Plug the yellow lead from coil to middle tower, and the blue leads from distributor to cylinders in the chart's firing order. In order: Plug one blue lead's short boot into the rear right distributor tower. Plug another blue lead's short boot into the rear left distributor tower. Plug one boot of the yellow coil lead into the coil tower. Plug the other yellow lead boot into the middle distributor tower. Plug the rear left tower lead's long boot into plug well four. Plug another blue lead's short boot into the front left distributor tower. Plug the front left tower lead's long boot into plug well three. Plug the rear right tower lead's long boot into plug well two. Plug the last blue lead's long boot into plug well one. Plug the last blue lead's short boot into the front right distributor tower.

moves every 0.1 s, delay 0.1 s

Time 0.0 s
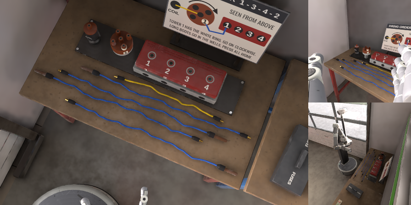C577 R473777239482507598598504518152t500408676i530590678m500590678r470590678e434688177

hold
B505500500
B517500500
B532500500
B544500500
B551500500
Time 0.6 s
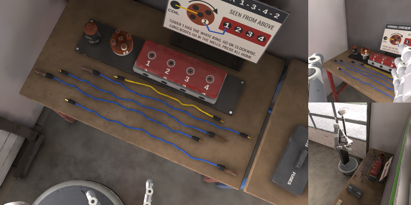C577 R479777247482507598598504518152t500408676i530590678m500590678r470590678e438688183

B552500500
B546500500
B536500500
B522500500
hold
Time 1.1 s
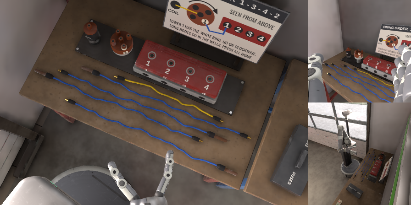C577 R493777268482507598598504518152t500408676i530590678m500590678r470590678e453688204

hold
hold
hold
hold
hold
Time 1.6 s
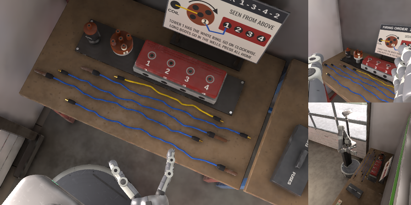C577 R493777268482507598598504518152t500408676i530590678m500590678r470590678e454688206

hold
Ri500504498r500504498
Ri500515493r500515493
Ri500524487r500524487
Ri500527483r500527483
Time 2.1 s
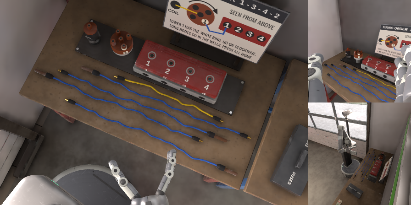C577 R493777268482507598598504518152t500408676i530604672m500590678r470604672e454688206

Ri500521485r500521485
hold
hold
Ri500501499r500501499
Rt500503500m500498500
R500498501498500503500t500511500m500489500
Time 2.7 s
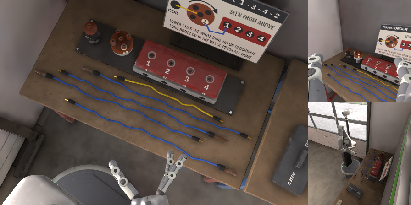C577 R493777268482507598598504518152t500407676i530624657m500590678r470624657e454688206

R500496502496501506500t500512500m500488500
R499498505493501510500t500510499m500490499
R497503509490501514500t500508499m500490499
R495512518486501518500t500507500m500489500
R492521527483501521500t500506500m500488500
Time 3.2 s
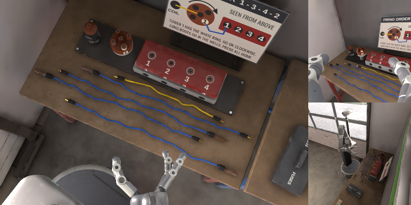C577 R492778271481517597596525515127t500423676i530625657m500572678r470625657e447686211

R489527534482501521500t500507500m500488500
R487531537481500520500t500507500m500488500
R485532538481500519500t500508500m500488500
R483532539482502519500t500508499m500488500
R480530539481505519500t500509499m500488496
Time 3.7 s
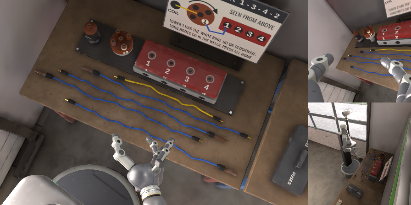C577 R485793288470538587580559501102t500431676i530625657m500556678r470625657e449686217

R477529539480508518500t500509500m500488491
R474527539480510516500t500510500m500487484
R473526539480511515500t500510500m500488486
R472525538480511513500t500510500m500489492
R471525537480511511500t500511493m500490497
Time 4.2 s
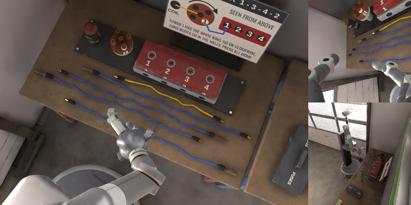C577 R470811311465560572551577461064t500446676i530625657m500533661r470625657e450688230

R469524537481511510500t500512489m500494499
R468523537483511510500t500512485m500496500
R468523536484512509500t500513487
R467524536484513509500t500510492m500499500
R465523535485514508500t500507497
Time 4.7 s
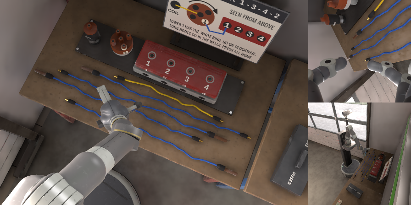C577 R452825331465575556525565428036t500465659i530625657m500525660r470625657e450691245

R465523534486515507500t500505500
R467521531487515506500t500494504m500498499
R468520528487514505500t500503501m500500499
R470519526487513504500m500501500
R470518526487512504500m500501500
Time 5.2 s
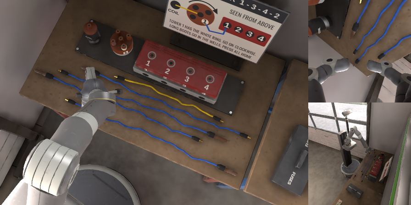C577 R433837347468585542496543410032t500469659i530625657m500524659r470625657e442698265

R471518525487511505500
R472518524487510505500t500501499
R470519526486509505500
R466522529483509505500
R466525529482509505500
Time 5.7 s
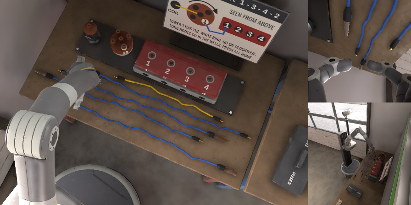C577 R418847359467591527477520405029t500473658i530625657m500525660r470625657e429707280

R469528526483509505500
R478526518488507503500
R488522509494504501500
R495514502498502500500
R499506500
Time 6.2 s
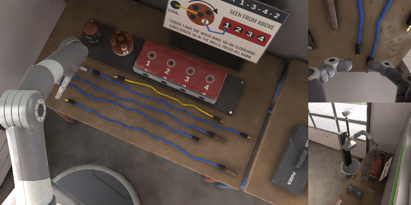C577 R403861370464593506464492407029t500473658i530625657m500525660r470625657e415726297

hold
hold
hold
hold
R498508501501502503500
R495516503501503505500e513511507
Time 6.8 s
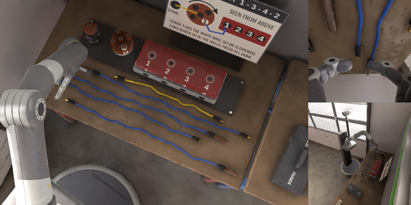C577 R403863370464593506463492408029t500473658i530625657m500525660r470625657e415727298

R495522503501502504500e512515508
R495522502e507515508
R496518501e504512506
R498512501e502508504
R499510499e501506503
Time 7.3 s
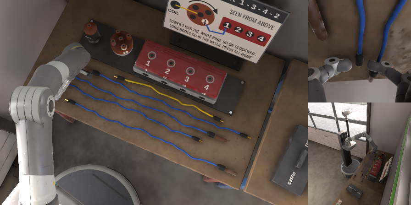C577 R400874371459591508461491409029t500473658i530625657m500525660r470625657e419736303

R499508499e501505503
R499508498m500500501e500505503
Rt500498503e500504502
hold
Rt500497504
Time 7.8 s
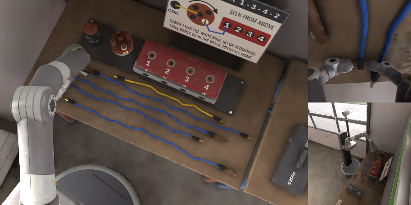C577 R400875372460591509461492408027t500474655i530625657m500525660r470625657e419736303

Rt500498504m500498500
Rt500502503m500495500
Rt500503502m500495500
Rm500495500
Rt500502502m500495500
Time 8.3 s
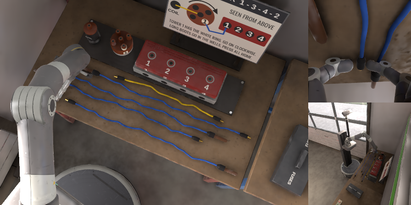C577 R400875372460591510461493408022t500476656i530625657m500521660r470625657e419736303

Rt500502502m500499500
Rt500498501m500499499
Rt500503500i500497502m500491496r500497502
Rt500509497i500494505m500481490r500494505
R499507497t500515494i500493506m500475485r500493506
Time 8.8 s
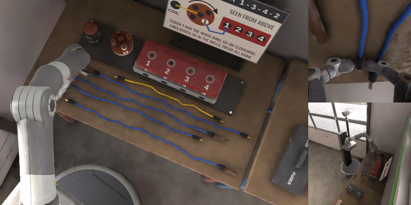C577 R400875372460591510461492408018t500477655i530624658m500518659r470624658e419736303

R499506498499500501500t500515494i500492506m500478486r500492506
Rt500515494m500477487r500492506
Rt500515493i500492506m500477486r500492506
Rt500516493i500492506m500476485r500492505
Rt500517493m500475485r500492505
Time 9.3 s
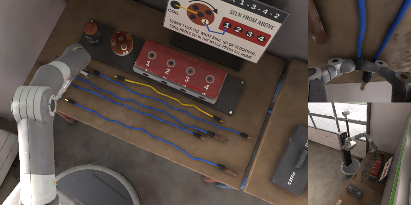C577 R400875372459591509461491409011t500479656i530620661m500513658r470612667e419736303

Ri500492506r500492505
R499500497t500517492m500475484r500492505
R499491497
R500483500503498498500t500518491i500492505m500473483
R501480500506495496500i500492505
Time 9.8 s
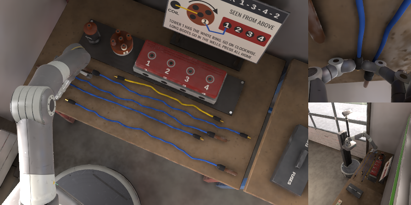C577 R400872371460591508461491408010t500480657i530613666m500513660r470600675e418733301

R504478501509492492500t500514493i500492505m500478487r500498501
R510475502513489488500t500511495i500492505m500483490r500498501
R516472503515488486500t500509495i500492505m500484491
R522472505515489485500t500511494i500491504m500482489r500499500
R527474507515490485500t500513493i500493503m500479487
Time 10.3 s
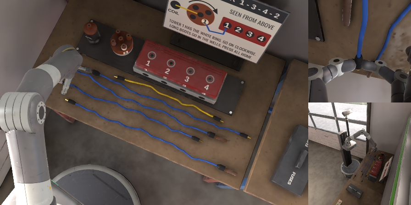C577 R406858373474594524480519404010t500481658i530601674m500513661r470598676e417717291

R530475507515489485500t500515491i500495502m500476484
R531478506514489487500t500517490m500474482r500499500
R530481506513489489500m500473481r500498501
R529484506512489490500
R530485506511488489500
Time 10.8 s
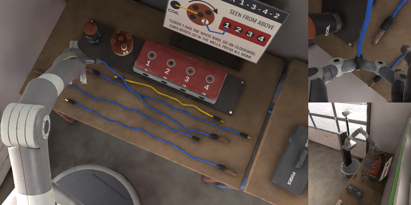C577 R421847377488589544505545411009t500481658i530595676m500513661r470596676e426710284

R530485506510488489500r500499500
R532483507510487487500
R534483507511487484500
R534483507511488482500
R533484507510490481500
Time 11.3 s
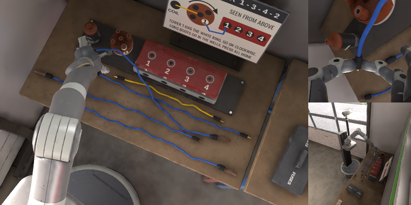C577 R440837383498578562542557429009t500481658i530595676m500513661r470594676e449708275

R531485508509492480500
R530485509508493479500
R530486511506494478500
R528487513505496477500
R526489514505498476500
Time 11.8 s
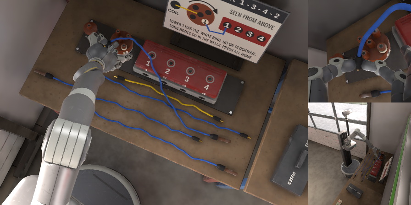C577 R456829388514566574570546446009t500481658i530595676m500513661r470594676e450707274

R524490514504500475500
R522493514505502476500
R521494515506502476500
R519498514506502478500
R515502511505502481500
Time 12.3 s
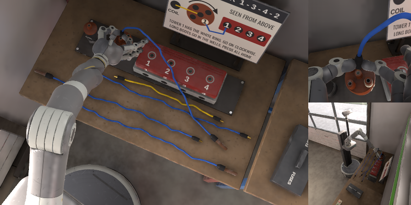C577 R471823398540543581586513450009t500481658i530594676m500513661r470594676e438714286

R510507507503502486500
R504513503501501492500
R501511501t500516491i500499501m500475484r500499500
Rt500512493i500496502m500480488r500496502
Rt500509495m500485492
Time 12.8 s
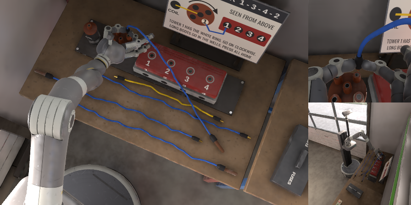C577 R475827401548533582586499450009t500481658i530594676m500513661r470594676e437721292

Ri500498500r500499501
Rt500508495i500501499m500486492r500501499
Ri500503499r500502499
R499503499498500500500r500502499
R498506498496499500500r500502499
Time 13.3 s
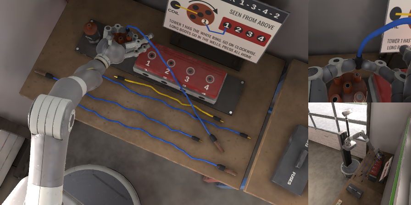C577 R475827400548533581586500449010t500480658i530593677m500513661r470593677e436721292

R499507498496499500500
R500506498
R500506499
R500506501
R502506502
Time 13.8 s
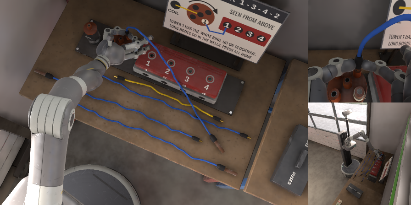C577 R474831400547536580587497450010t500480658i530594677m500513661r470594676e436722292

R502505502
R501506501
R500507500t500509495i500501500
R501506499t500511494m500483490
Rt500513493m500480488
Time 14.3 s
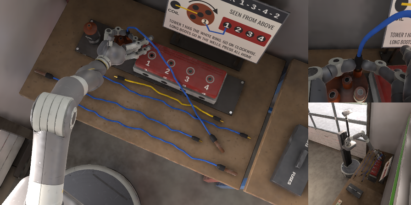C577 R475834401547536581587498450010t500480658i530595677m500513660r470594676e437724294

Rt500515492m500478486
Rt500516491m500475484
Rt500518489i500500499m500473481
R500502499
R500506499
R501512499
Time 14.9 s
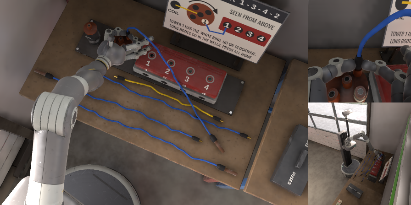C577 R475835401547536581587498450010t500480658i530595676m500513660r470594676e437725295

R501516499499500501500
R501518499
R500515499
hold
R500511499
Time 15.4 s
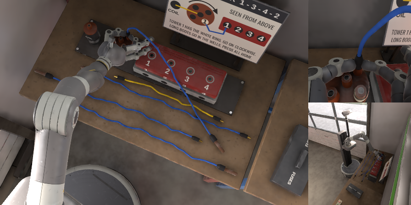C577 R475836401547535581587498450010t500481657i530595676m500513660r470594676e438727296

R500507499
R500503499
R500500499
R500499499
hold
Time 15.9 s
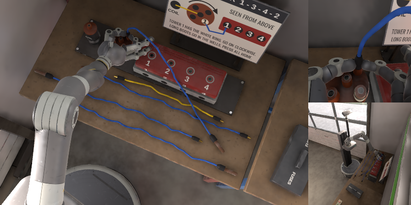C577 R475836401547537580587498450009t500481658i530595676m500513660r470594676e438726295

hold
R500503499t500510495m500484491
R500506499t500501499m500498499
R500504499t500499500m500501500
R501501499t500497500m500502500
R501499500t500496500m500503500
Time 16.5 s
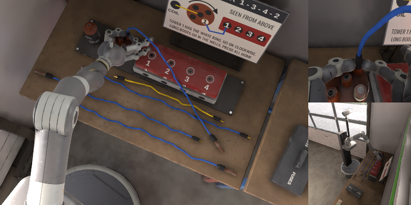C577 R475836400547537580587498450011t500480658i530595676m500514661r470594676e438726295

Rt500493501i500507497m500509500r500507497
Rt500493501i500518490r500516491
Rt500496500i500520488r500517491
R499500500t500501500i500519488m500502500r500516490
R495497495i500512492r500514490
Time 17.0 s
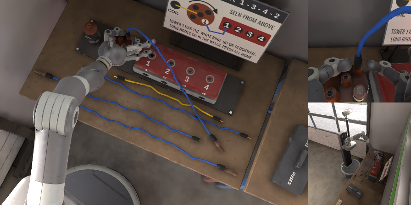C577 R475836401547537580587498450027t500472658i530610668m500523661r470607669e438726295

R490493490t500502500i500508494r500512491
R485490486i500504497
R483492483i500502498r500504496
R480495480499501503500r500501499
R477499478498501508500i500502498
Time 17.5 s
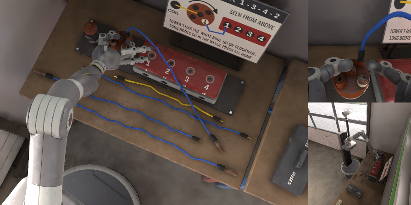C577 R468833393547537580587498450026t500474658i530622659m500523661r470623658e434719291

R478502478495503515500i500503497
R481505479493505521500
R482507479493506525500i500504496
R482508479493506526500
R482510478493507527500
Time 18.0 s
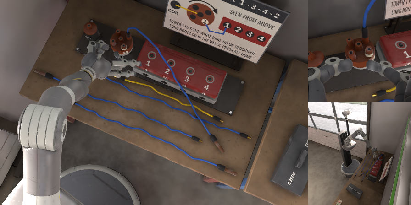C577 R456836380536560572579522442026t500474658i530622659m500523661r470625657e436708280

R482512477493507527500
R481512476494507527500
R480511476494508527500
R479511476493509526500
R478510476493510525500
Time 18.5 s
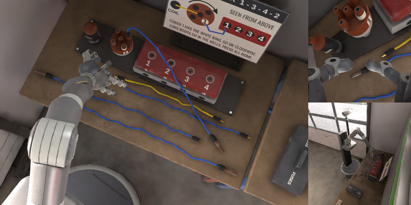C577 R445842366510580559551547427026t500474658i530622659m500523661r470625657e446704272

R477509477492512524500
R476509476491514523500
R473509476490516521500
R470511475489517519500
R469513477488517516500
